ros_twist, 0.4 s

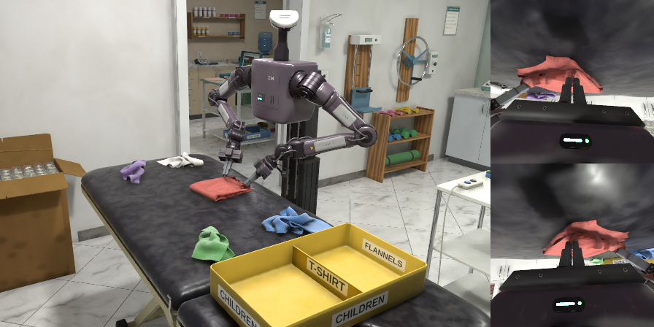R 292 -95 881, 60 40 -69, -56 83 0, 2. L 292 73 882, 59 -41 -69, 57 82 -1, 4. Base. Camera 1451 1521 1576, -59 -75 -31, -79 62 2

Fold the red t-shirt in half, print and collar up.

right_twist: {linear: {x: -0.018, y: -0.005, z: 0.001}, angular: {x: 0.00, y: 0.00, z: 0.00}}
right_gripper: {position: 0.033}
left_twist: {linear: {x: -0.015, y: 0.005, z: -0.002}, angular: {x: 0.00, y: 0.00, z: 0.00}}
left_gripper: {position: 0.033}
cmd_vel: {linear: {x: 0.000, y: 0.000}, angular: {z: 0.000}}
